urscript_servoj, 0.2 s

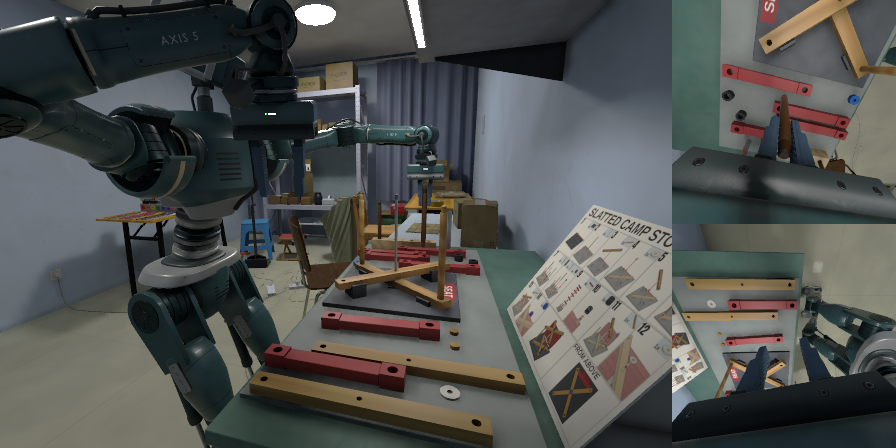R joints 115 68 -93 111 116 -100 -56, 377 -281 336, -6 18 -98, -97 -24 1, 43. L joints 109 46 -114 70 -75 85 -70, 555 359 233, -1 1 -100, -100 0 1, 15. Torso joints 424. Base. Camera 604 -720 375, -31 93 -19, 95 31 -3
servoj([2.0044, 1.1881, -1.6170, 1.9382, 2.0317, -1.7500, -0.9819]) # right
rq_move(155) # right
servoj([1.8966, 0.8095, -1.9967, 1.2172, -1.3023, 1.4857, -1.2225]) # left
rq_move(221) # left
set_torso([0.424])
set_base([0.000, 0.000, 0.0000])

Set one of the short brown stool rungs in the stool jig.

servoj([2.0003, 1.1908, -1.6192, 1.9411, 2.0286, -1.7451, -0.9836]) # right
servoj([1.8641, 0.6492, -1.9956, 1.1016, -1.2564, 1.4737, -1.0618]) # left
rq_move(254) # left
set_torso([0.426])
set_base([0.000, 0.000, -0.0003])
